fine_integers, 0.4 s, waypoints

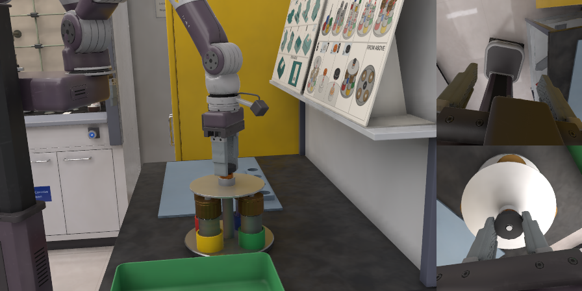R -128 -610 174, 0 0 -100, -98 18 0, 39. L 412 4 232, 0 0 -100, 0 -100 0, 94. Base. Camera -1024 -873 442, 93 29 -23, 29 -96 -4
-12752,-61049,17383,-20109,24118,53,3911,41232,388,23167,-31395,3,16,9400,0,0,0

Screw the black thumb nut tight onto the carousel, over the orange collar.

-12762,-61071,17372,-20103,24074,-23,5052,41198,390,23174,-31407,0,16,9400,21,7,7
